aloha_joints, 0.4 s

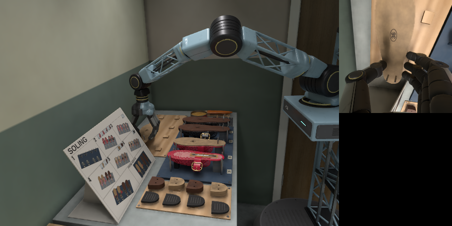R joints -23 62 -47 76 48 62 150, 871 -26 75, 1 1 -100, -100 0 -1, 45, tips 0 -35 175, 30 36 177, 0 33 177, -30 30 177. Torso joints 489. Camera 593 1146 604, 12 -94 -33, -99 -10 -6
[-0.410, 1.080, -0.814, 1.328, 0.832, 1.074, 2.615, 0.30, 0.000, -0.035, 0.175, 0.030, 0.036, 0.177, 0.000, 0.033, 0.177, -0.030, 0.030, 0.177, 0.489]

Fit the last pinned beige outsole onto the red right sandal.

[-0.510, 0.916, -0.775, 1.559, 0.765, 0.978, 2.323, 0.20, 0.000, -0.015, 0.169, 0.030, 0.026, 0.175, 0.000, 0.023, 0.175, -0.030, 0.022, 0.175, 0.489]
